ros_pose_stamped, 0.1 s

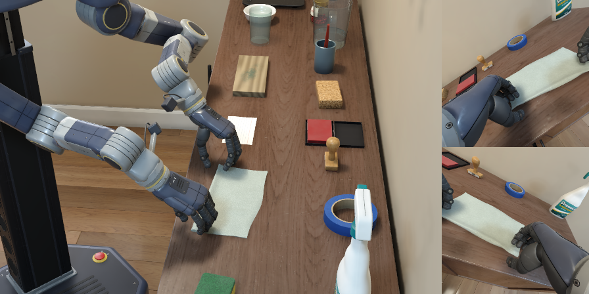R 530 129 844, -9 18 -98, 79 61 4, 29, tips 15 25 124, 21 69 125, 4 69 125, -13 69 121, -28 71 109. L 408 288 844, 15 -14 -98, -79 -61 -4, 29, tips 15 -25 124, 21 -69 125, 4 -69 125, -13 -69 122, -28 -71 109. Camera 1438 -519 1790, -65 51 -57, 63 78 -1
right_pose: {position: {x: 0.5296, y: 0.1293, z: 0.8437}, orientation: {x: -0.439, y: -0.893, z: -0.061, w: 0.081}}
right_gripper: {position: 0.0289}
right_thumb: {thumb_x: 0.0150, thumb_y: 0.0249, thumb_z: 0.1243}
right_index: {index_x: 0.0211, index_y: 0.0689, index_z: 0.1250}
right_middle: {middle_x: 0.0041, middle_y: 0.0687, middle_z: 0.1252}
right_ring: {ring_x: -0.0129, ring_y: 0.0691, ring_z: 0.1213}
right_little: {little_x: -0.0276, little_y: 0.0707, little_z: 0.1090}
left_pose: {position: {x: 0.4080, y: 0.2882, z: 0.8441}, orientation: {x: 0.891, y: -0.442, z: 0.099, w: 0.027}}
left_gripper: {position: 0.0290}
left_thumb: {thumb_x: 0.0153, thumb_y: -0.0248, thumb_z: 0.1243}
left_index: {index_x: 0.0209, index_y: -0.0687, index_z: 0.1250}
left_middle: {middle_x: 0.0037, middle_y: -0.0690, middle_z: 0.1251}
left_ring: {ring_x: -0.0125, ring_y: -0.0687, ring_z: 0.1218}
left_little: {little_x: -0.0278, little_y: -0.0711, little_z: 0.1090}

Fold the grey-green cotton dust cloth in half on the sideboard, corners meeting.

right_pose: {position: {x: 0.5260, y: 0.1260, z: 0.8411}, orientation: {x: -0.443, y: -0.891, z: -0.024, w: 0.100}}
right_thumb: {thumb_x: 0.0148, thumb_y: 0.0246, thumb_z: 0.1244}
right_index: {index_x: 0.0210, index_y: 0.0689, index_z: 0.1257}
right_middle: {middle_x: 0.0042, middle_y: 0.0690, middle_z: 0.1252}
right_ring: {ring_x: -0.0130, ring_y: 0.0686, ring_z: 0.1220}
right_little: {little_x: -0.0277, little_y: 0.0704, little_z: 0.1091}
left_pose: {position: {x: 0.4046, y: 0.2853, z: 0.8411}, orientation: {x: 0.893, y: -0.438, z: 0.081, w: 0.065}}
left_thumb: {thumb_x: 0.0152, thumb_y: -0.0250, thumb_z: 0.1243}
left_index: {index_x: 0.0209, index_y: -0.0685, index_z: 0.1249}
left_middle: {middle_x: 0.0038, middle_y: -0.0686, middle_z: 0.1256}
left_ring: {ring_x: -0.0125, ring_y: -0.0687, ring_z: 0.1217}
left_little: {little_x: -0.0279, little_y: -0.0710, little_z: 0.1096}
